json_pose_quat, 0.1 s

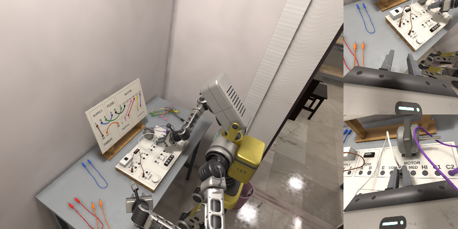R 468 -44 908, 76 16 -63, 21 -98 0, 11. L 308 399 1019, 48 -57 -66, -77 -64 0, 36. Base. Camera 10 828 1960, 32 -71 -63, -86 -49 12
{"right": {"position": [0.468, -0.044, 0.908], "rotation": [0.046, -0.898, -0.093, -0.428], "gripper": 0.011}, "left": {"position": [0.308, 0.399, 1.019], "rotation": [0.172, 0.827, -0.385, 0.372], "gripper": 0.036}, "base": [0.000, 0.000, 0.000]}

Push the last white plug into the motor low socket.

{"right": {"position": [0.468, -0.044, 0.902], "rotation": [0.046, -0.896, -0.093, -0.432], "gripper": 0.000}}
